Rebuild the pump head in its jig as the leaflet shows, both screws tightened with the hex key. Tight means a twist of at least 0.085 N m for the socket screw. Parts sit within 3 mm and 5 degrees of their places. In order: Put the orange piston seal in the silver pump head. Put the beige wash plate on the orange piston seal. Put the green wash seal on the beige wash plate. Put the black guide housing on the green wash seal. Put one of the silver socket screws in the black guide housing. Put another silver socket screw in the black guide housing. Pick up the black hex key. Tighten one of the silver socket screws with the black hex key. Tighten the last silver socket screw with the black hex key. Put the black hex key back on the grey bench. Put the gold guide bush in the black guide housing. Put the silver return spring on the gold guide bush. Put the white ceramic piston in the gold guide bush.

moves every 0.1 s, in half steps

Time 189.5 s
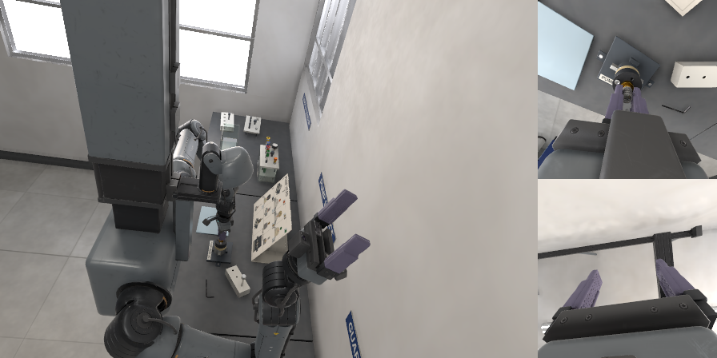C538 R553587348539408501502502600094e538728349 L498819529501600500536500407017e453694556

L502508500
L500506500
hold
hold
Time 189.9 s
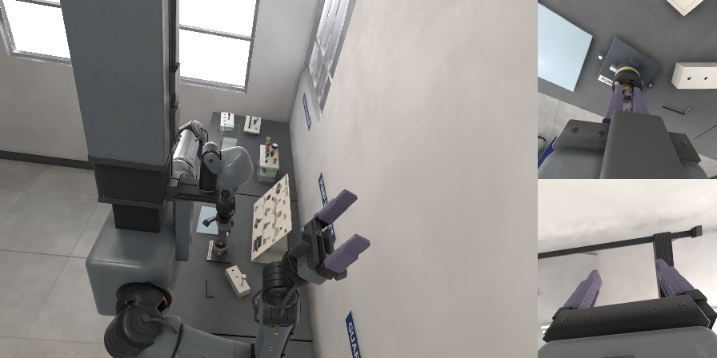C538 R553587348538408501502502600094e538728349 L498820530501600500536500407017e454695556

hold
L500500500500500502511
hold
hold
hold
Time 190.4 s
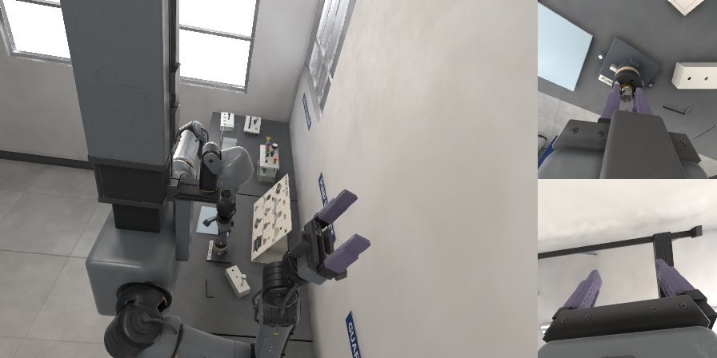C538 R553587348538408501502502600094e538728349 L498820529500600500536500407026e454695556

hold
hold
L500488500
L500468500
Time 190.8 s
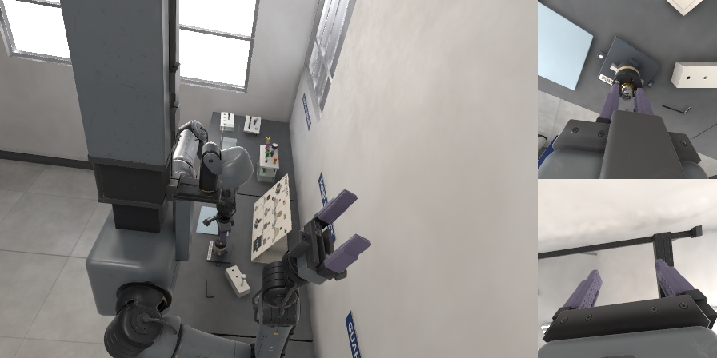C538 R553587348538408501502502600094e538728349 L498818530500600500536500407028e454695556

L508452488500502500508
L519446465500508500500
L535454440500514500500
L549470419500516500500
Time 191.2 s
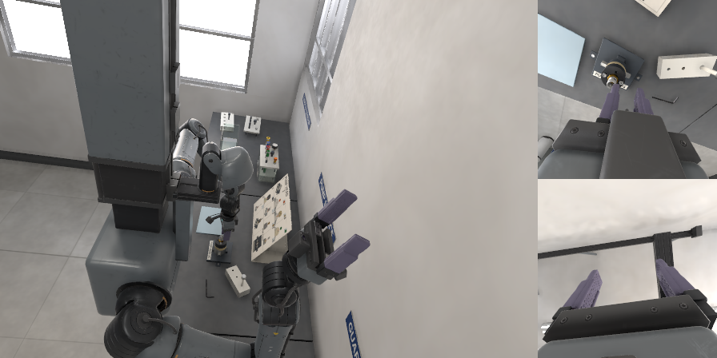C538 R553587348539408501502502600094e538728349 L503807520500600500529500404032e453693555

L555482407500516500500
L556492405500516500500
L556500405500516502500
L556506405500516500500
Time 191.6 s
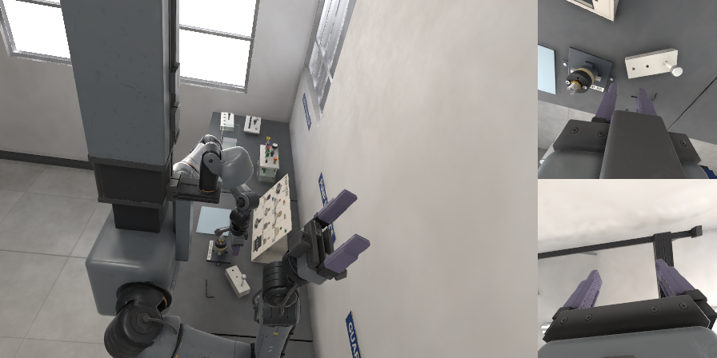C538 R553587348538408501502502600094e538728349 L514806501500600500518500402036e472708553

L556516405500518500500e606566458
L553526408500518500500e606554450
L546534423500514500500e588540451
L530540449500512500500e556532462
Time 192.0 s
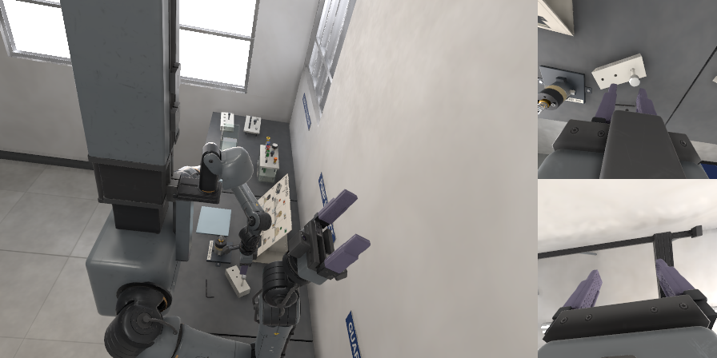C538 R553587348538408501502502600094e538728349 L527812480500600500504500400036e494721543

L515534474500508500500e528522476
L504516491
hold
L500500500
hold
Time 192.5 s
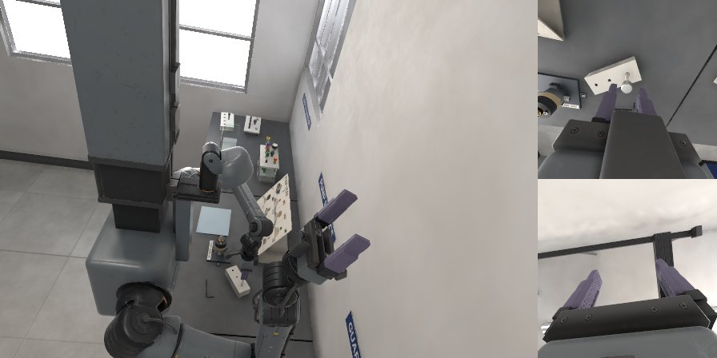C538 R553587348538408501502502600094e538728349 L528815478500600500502500400036e497724540

L500512500
L500532502
L498538500
L500524500
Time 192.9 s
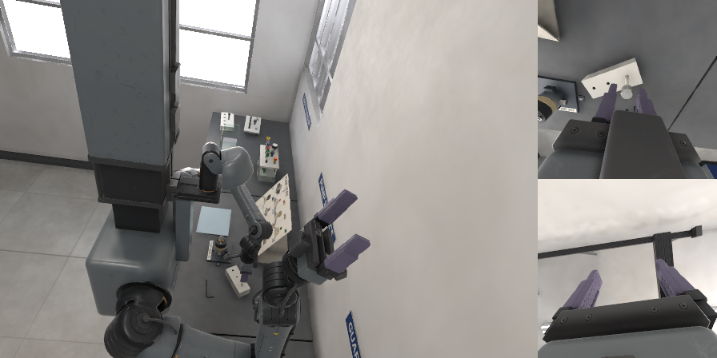C538 R553587348539408501502502600094e538728349 L528821478500600500502500400036e497726539

L500510500
hold
hold
L500500500500500500463
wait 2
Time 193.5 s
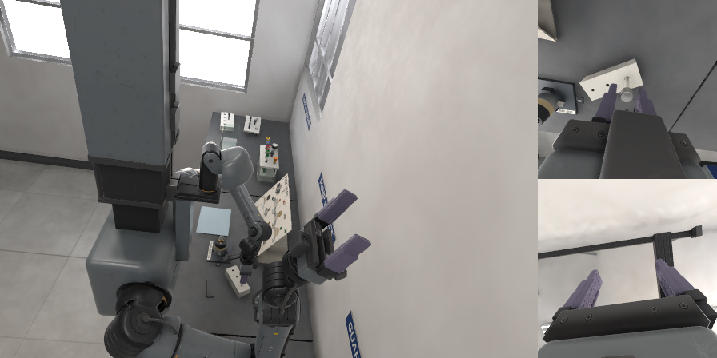C538 R553587348538408501502502600094e538728349 L528822478500600500502500400036e497727539

hold
hold
hold
hold
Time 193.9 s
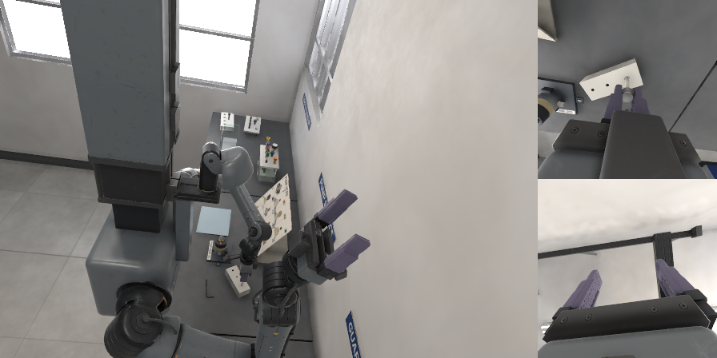C538 R553587348538408501502502600094e538728349 L528822478500600500502500400020e497727539

hold
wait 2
L500480500
L500460500
L502454502
